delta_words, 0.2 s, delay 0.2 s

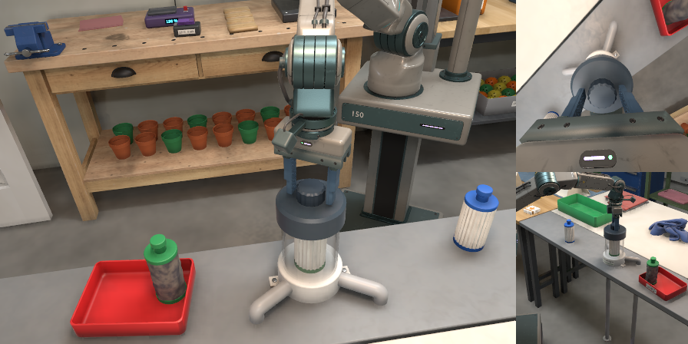R 62 433 556, -1 100 1, -89 -1 46, 60. Camera 650, -3 57 82, 100 6 0

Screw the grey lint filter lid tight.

R right 1 tipaway 0 close 23
